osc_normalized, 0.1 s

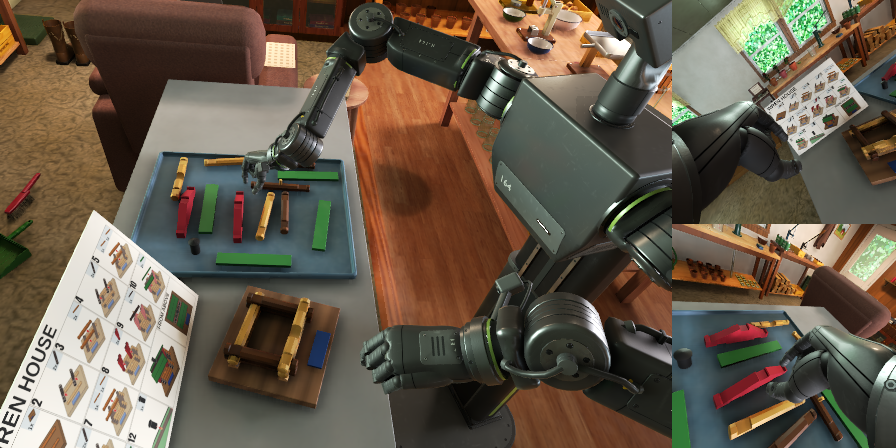R 555 -368 150, 26 3 -97, 36 -93 7, 16, tips 13 20 105, 12 59 105, 5 37 62, -9 34 55, -18 33 50. L 506 220 375, 19 -21 -96, -91 32 -25, 18, tips 13 -18 104, 13 -61 105, 5 -37 62, -8 -34 56, -18 -33 50. Base. Camera 689 413 861, -30 -63 -72, -94 32 11

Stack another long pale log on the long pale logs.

[0.001, -0.146, -0.018, -0.001, -0.017, -0.074, 0.61, 0.000, 0.000, 0.000, 0.000, 0.000, 0.000, 0.000, 0.000, 0.000, 0.000, 0.000, 0.000, 0.000, 0.000, 0.000, 0.000, 0.000, 0.000, 0.000, 0.000, 0.000, 0.56, 0.000, 0.000, 0.000, 0.000, 0.000, 0.000, 0.000, 0.000, 0.000, 0.000, 0.000, 0.000, 0.000, 0.000, 0.000, 0.000, 0.000, 0.000]
